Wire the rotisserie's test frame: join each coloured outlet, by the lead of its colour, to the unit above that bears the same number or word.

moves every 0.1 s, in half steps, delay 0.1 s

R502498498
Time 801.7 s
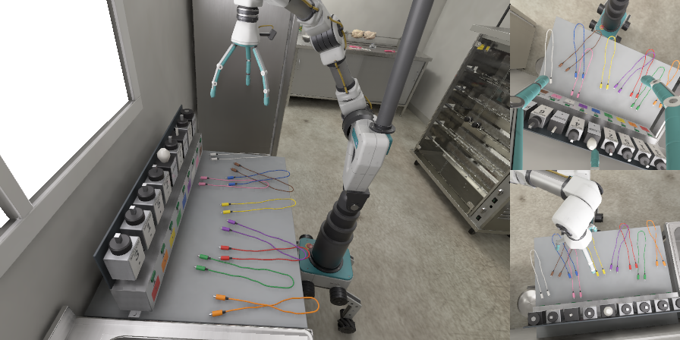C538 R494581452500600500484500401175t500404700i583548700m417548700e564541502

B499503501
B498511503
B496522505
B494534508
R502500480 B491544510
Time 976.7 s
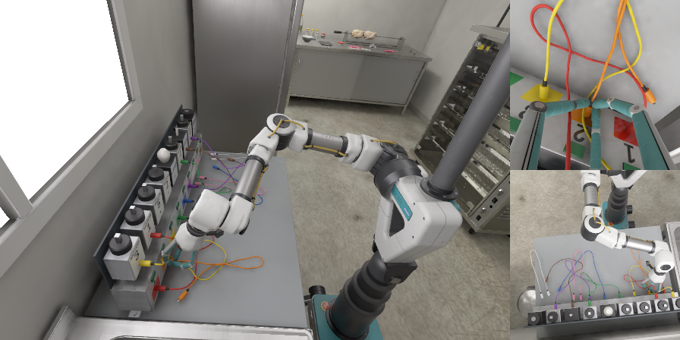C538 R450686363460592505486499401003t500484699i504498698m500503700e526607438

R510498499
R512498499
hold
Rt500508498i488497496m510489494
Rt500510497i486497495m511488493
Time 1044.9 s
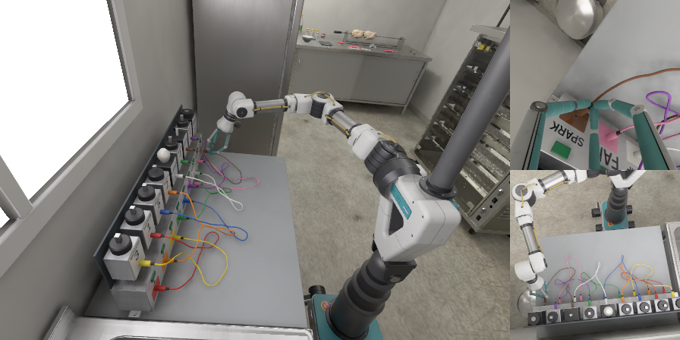C538 R458687517459591492516499401003t500485698i504501699m496501700e581612516

R486496498
R486496498e472492487
R485496496i488495496e472492487
R487494495t500507498i487494495m513493494e479496490
Rt500508498i485493493m514492493
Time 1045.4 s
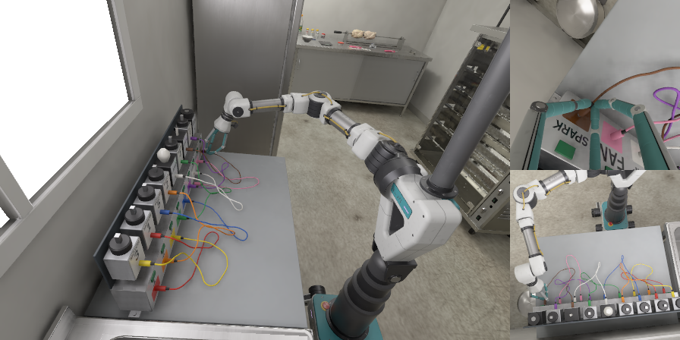C538 R455687517460591492516499401002t500486698i506502700m498502700e577611514

Ri484492493
hold
hold
R493492495t500510497i481491492m517490492
R491492493m517490491
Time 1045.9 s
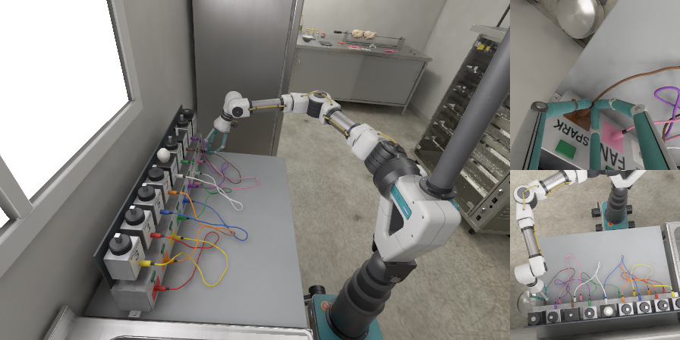C538 R455687518460591492516499401002t500486698i506502700m498502700e576611514

R483490490i480490491
R476492487
R474492487
R481492488
R497494494
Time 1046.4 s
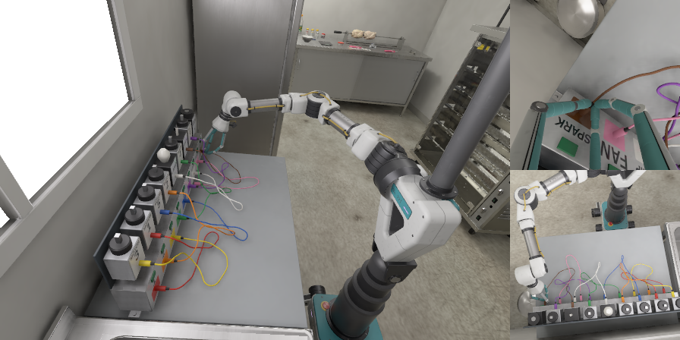C538 R454687517461592493515499401002t500486698i506501700m499501699e574611513

R510494497
R512496499
R510496497
Rt500509497i483493493m515493493
Rt500507498i486494494m513494495
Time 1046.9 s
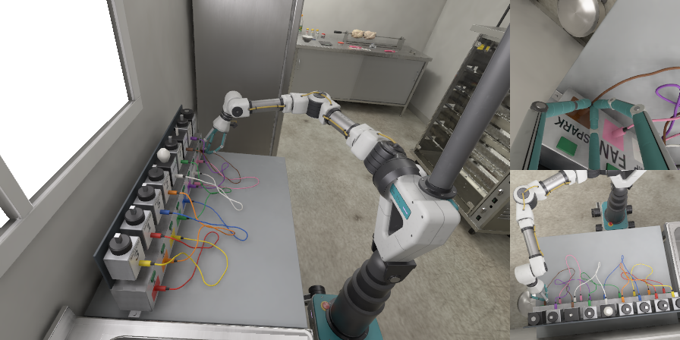C538 R454686517459591492516499401002t500485698i505500699m498500699e576611514

Rt500508498i484493494m514494494
Rt500495500i503504500m497504500
Rt500497499
Rt500497499m497504500
Rt500494500i503502500m496503500
Rt500492501
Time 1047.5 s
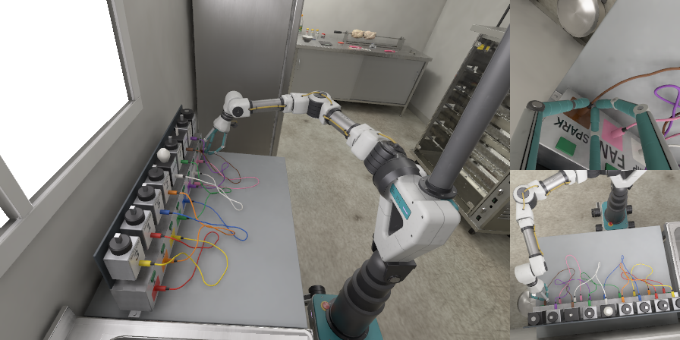C538 R455686517459591492516499401010t500481697i508504699m494504699e577611515

Rt500494502i501501500
hold
Rt500499501
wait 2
R508486497
R517472494
R537450486500502498500
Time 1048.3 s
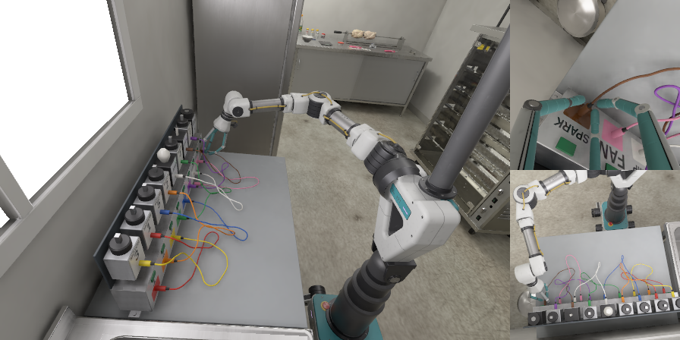C538 R455686517459591492516499401019t500474700i509505699m491505699e577611515

R555434474500504498500
R571432454500506498500
R577438435500508498500
R569454412500512498500e550498518
R550468394500512498500e525496507
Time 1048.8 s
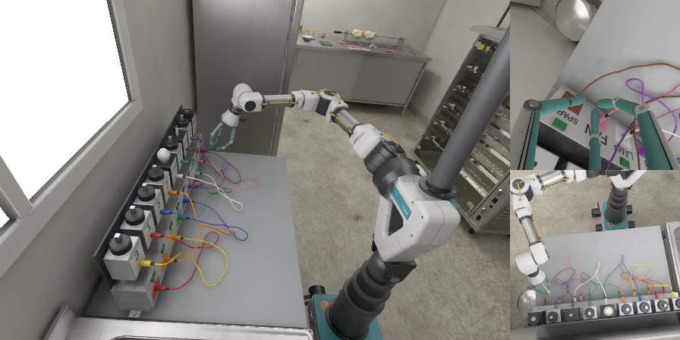C538 R467674511460591494513499401019t500474700i509505699m491505699e588610519

R528480378500512498500e498490496
R515492369500512498500e477486489
R503496367500512498500
R497500369500512498500
R477510384500512498500
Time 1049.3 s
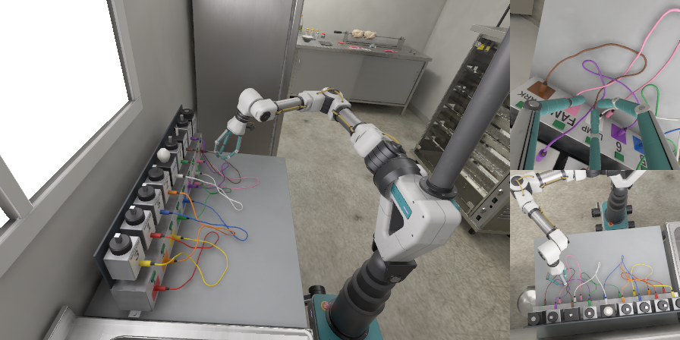C538 R473670486460592498503499400019t500474700i509505699m491505699e588608519

R457526400498514496500
R431544423498512496500e410488452
R419552443498512498500
R425548464500510500500
R445536478
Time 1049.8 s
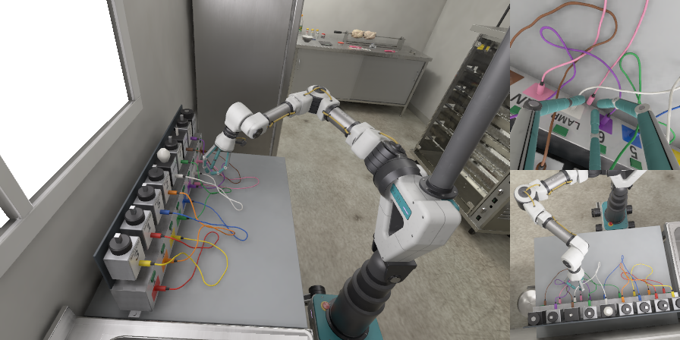C538 R463677465463593501493499400019t500474700i509505699m491505699e570604510

R469520489500504502500
hold
hold
hold
hold
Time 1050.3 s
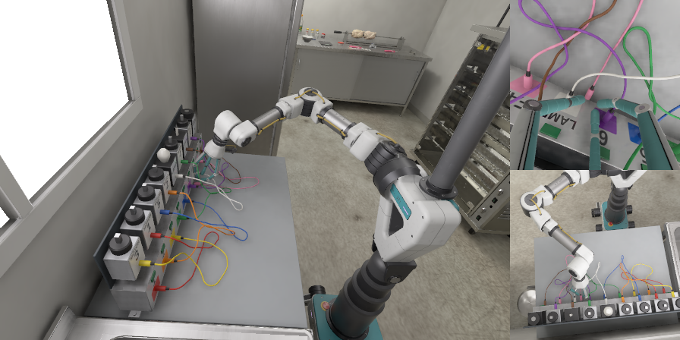C538 R455682463462593502490499401019t500474700i509505699m491505699e563605505

R502520502
R501544506
R501558506
R500554504
R504542500e496512498
R504528498500500500500e494508497
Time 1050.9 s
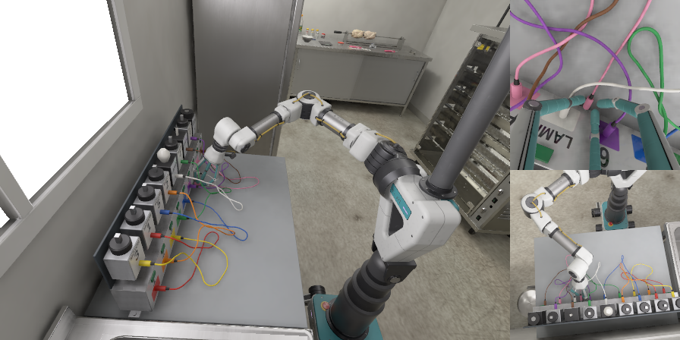C538 R455691464462593502490499401019t500474700i509505699m491505699e563609505

R504516496
R502508498
Ri502501501
Ri504502502
Ri505502502
Rt500503500i500500501m502499500
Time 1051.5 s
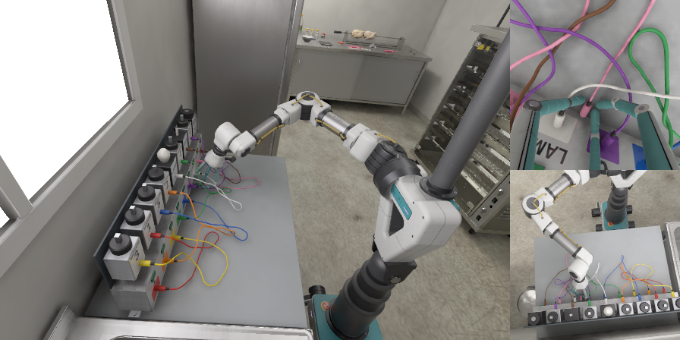C538 R455695464462593503490499401017t500474700i507505698m491505699e562610505

Rt500505500i498498501m504498500
Rt500505500m504498500
R502502500t500505500i498498501m504498500
Rt500505500i497498501m505497500
Rt500505500
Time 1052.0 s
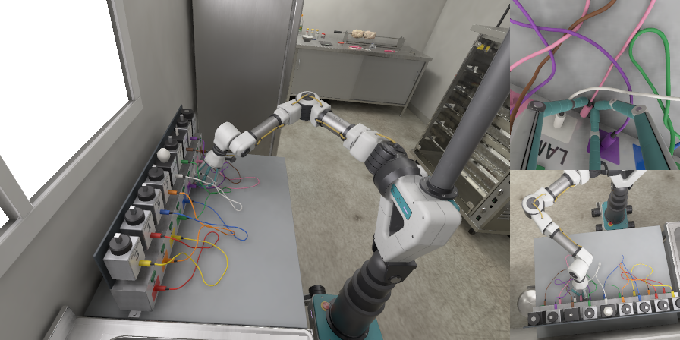C538 R455695464462593503490499401008t500480700i504503699m494503700e562610505

Rt500501500i496497500m502499499
R502502500i496497500
Rt500504499i497498498m507497497
Rt500508498i492496496m513494495
R502500500t500512496i488493493m518491492
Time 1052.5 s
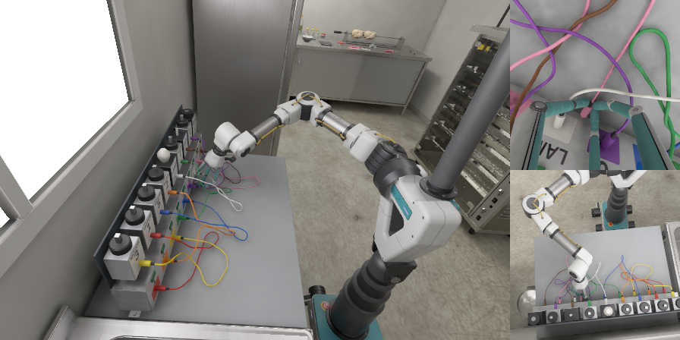C538 R455695464462593503490499401005t500483699i503501699m493503700e562610505

R506486497t500511496i486493493m518490492
R510468497
R518434498t500508498i489495496m515491494
R526406499500498500500t500506499i491496497m513492495
R534386502500496500500i491496496e534464518
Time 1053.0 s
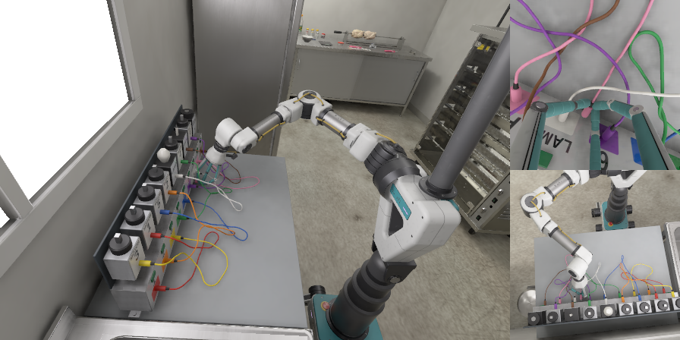C538 R457688464462593502490498401003t500485699i503500699m495504700e564609506

R545380509500494500500t500507498e545464521
R555382520500494500500e553468526
R562390535500494500500e562478531
R561410558502494498500
R553428579502494498500
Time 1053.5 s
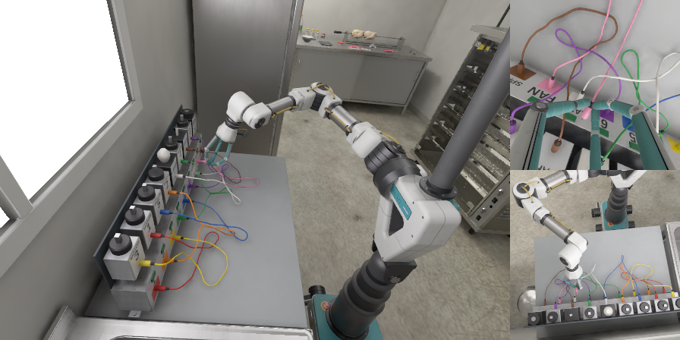C538 R467664469462592501494498400003t500484699i503500699m495504700e574601511

R544450602500494498500
R533464617500494500500
R522480626
R510490628e534514514
R494498625502498500500e521508508
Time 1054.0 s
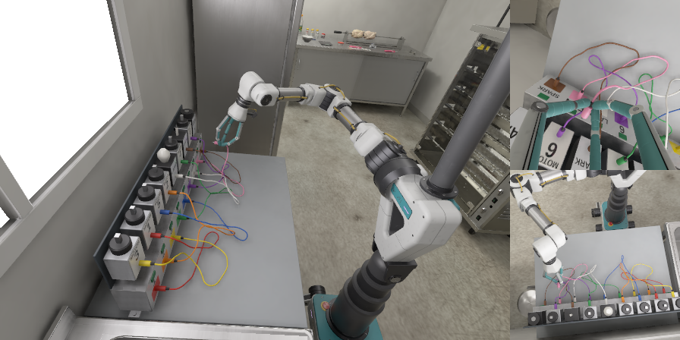C538 R475655493462593499498498400003t500484699i503500699m495504701e588604518

R477498617e502502500
R455498598502498502500e473496489
R436494572502498504500e451490479
R434496542502498504500e447488476
R448494518e451488477
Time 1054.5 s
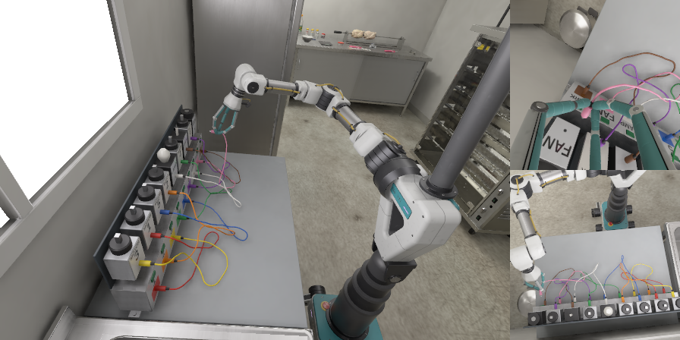C538 R466655515462592498500498400003t500484699i503500699m495503701e586604518

R472494505
R488494499500500502500
hold
R502496498500500502500
hold
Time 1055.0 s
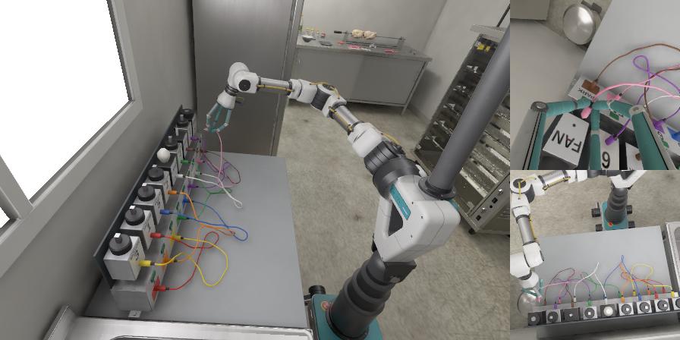C538 R460655517461592498501498400003t500484699i503500699m495503701e580602515

R500498498500502500500t500508498i489496496m514491494
R480498498499508494500t500509497i488495495m515491493
R459498497501516490500
R451496495501514490500
R459496495
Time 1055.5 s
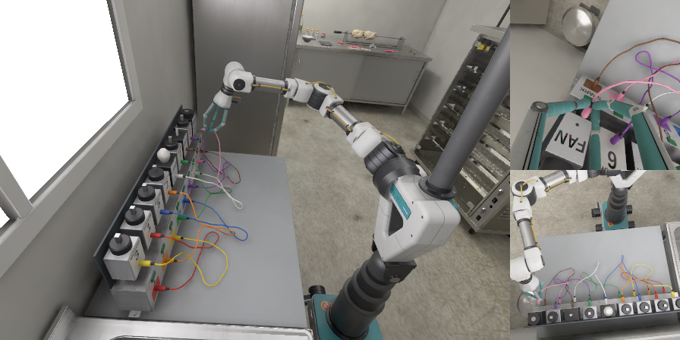C538 R456655517464593500495498400003t500485699i503500699m495504701e576601512

R473496497
R482496498
R484496500
R486496498
R486496498
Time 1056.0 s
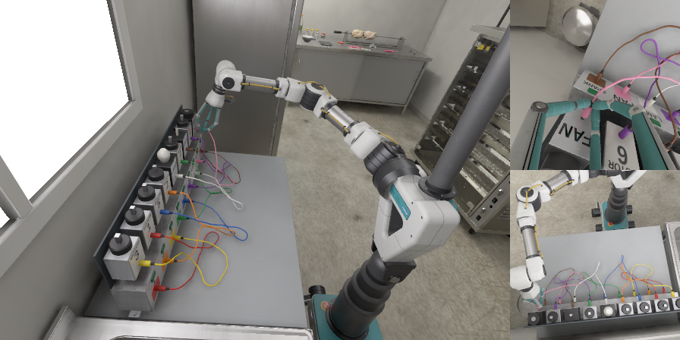C538 R449655517466594501493499400003t500485699i503500699m495504700e567599506

R485496496t500509497i487494494
R477496493t500511497i485493494m517489492
R472496487500500502500t500512496i483493492m518488491
R474494487t500513496i482493492m519488491
R480494486
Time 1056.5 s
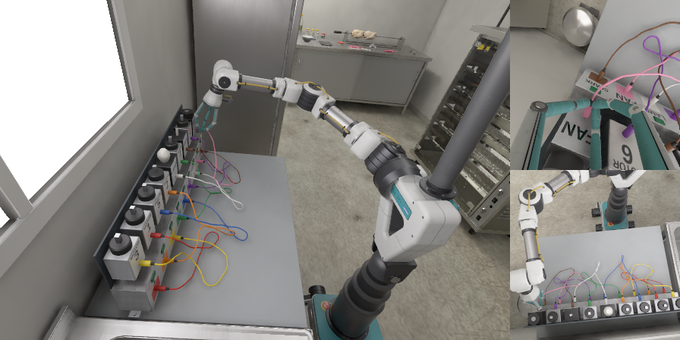C538 R447655518466594502491499400003t500484699i504498699m498503700e563599503

R499498494m515489492e502500502
R510498499t500511497i485495494m512490494e515496510
R512498499t500509498i488497495m509491495e515502512
R510500499t500508498i489498496m508491495e509506507
Rt500507498i492499497m506492496
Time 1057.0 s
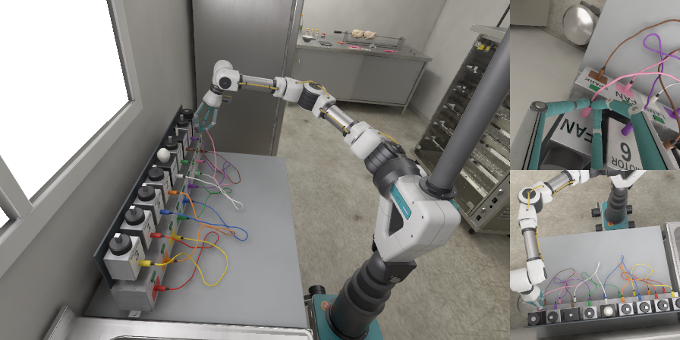C538 R447655517465594502492499400003t500484699i502497698m500505700e564598504

Rt500507498i492499497
hold
Rt500495500i503505501m495499500
Rt500496499m495499499
Ri504505501m495499500
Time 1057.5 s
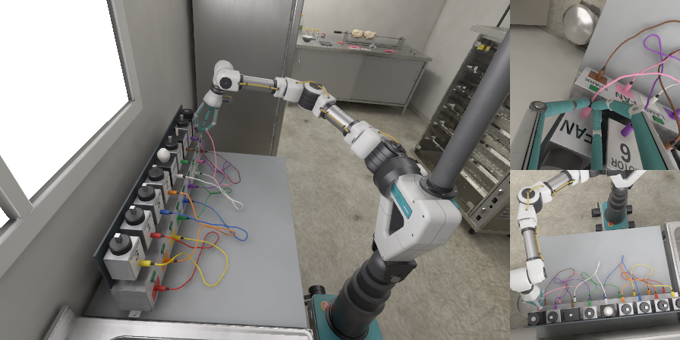C538 R448655517465594501493499400006t500482699i503499698m495506700e565599505

Rt500494500i504504500m497500499
Rt500493501i504503500
Rt500495501m498500500
hold
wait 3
R509486495t500502500i513508500m488507500
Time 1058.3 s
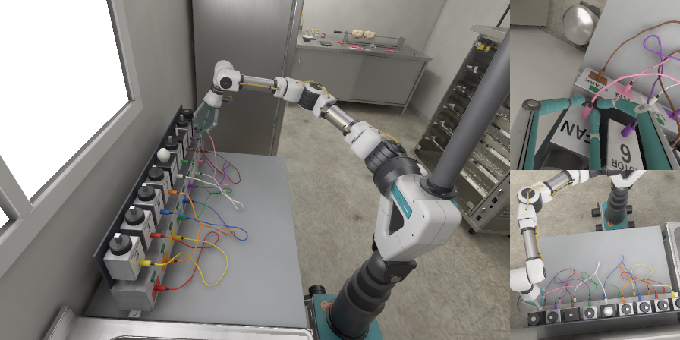C538 R448655517465594501493499400019t500473699i509505699m491505699e565599505

R517472494t500496500i517510500m483510500
R536448494t500490500i519511500m481511500
R554430494t500485500i516509500m483510500
R573422488t500489500i511507500m488507500
R586424478500500502500m494504500e569490537
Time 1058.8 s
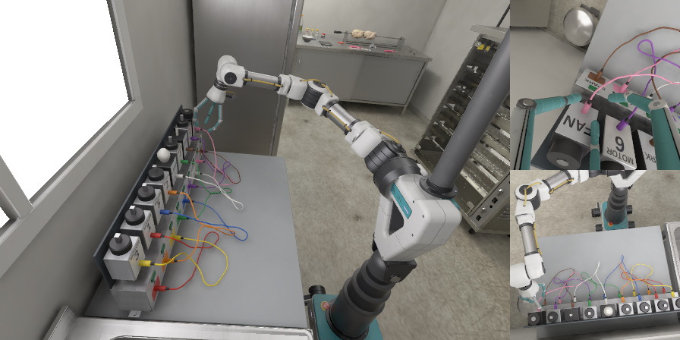C538 R453648517465594501492499400059t500464699i530518699m469518700e569597507

R592438459500498504500e581502541
R594450439501498506500i501500500e585512541
R594460421499496508500e579520537
R593464411499496508500e574520532
R592468407499496508500e565524527
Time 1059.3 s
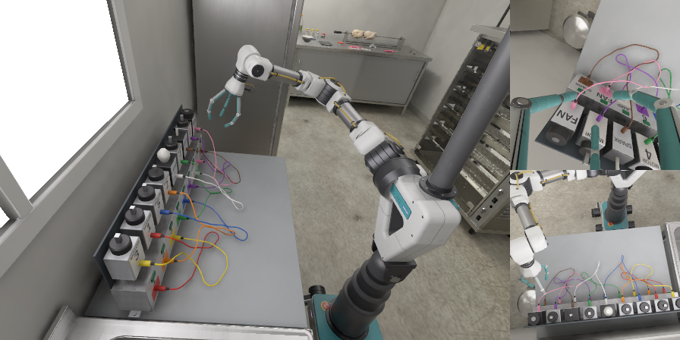C538 R471635508461592502493499400071t500458699i536521699m463521700e587597517

R590468407499496508500
R590470407499496508500
R590470409499496508500
R588468409499496508500
R585470414501496508500
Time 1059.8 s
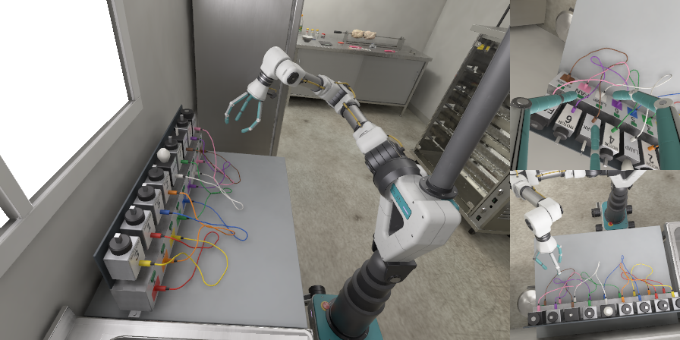C538 R491629488454589501496499400071t500458699i536521699m463521700e600602522

R569476430501496506500
R550482448500496504500
R529490471498498502500
hold
hold
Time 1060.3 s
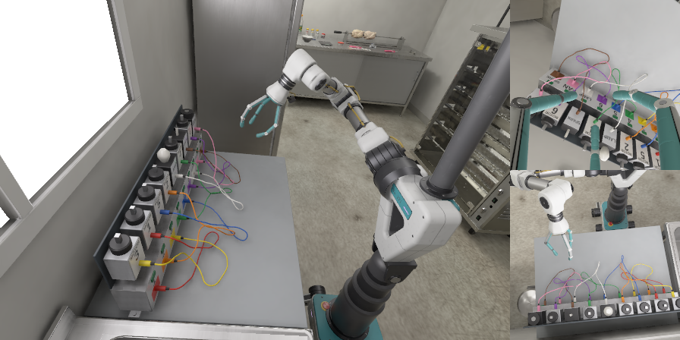C538 R504624474449586500498499400071t500458699i536521699m463521700e605604523

R502496498
hold
hold
hold
hold
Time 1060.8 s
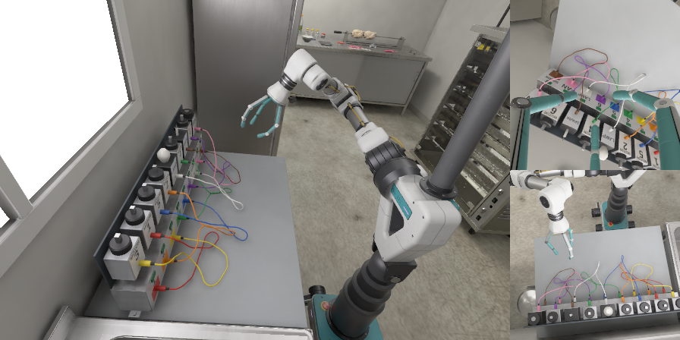C538 R505624474450586499498498400071t500458699i536521699m463521700e605604523

hold
hold
hold
hold
hold
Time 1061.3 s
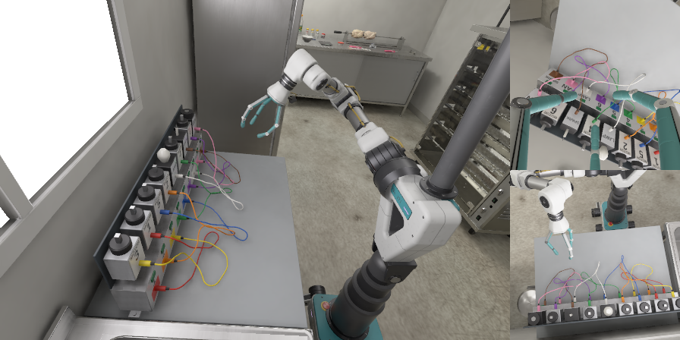C538 R504624474450586499498498400071t500458699i536521699m463521700e605604523

done
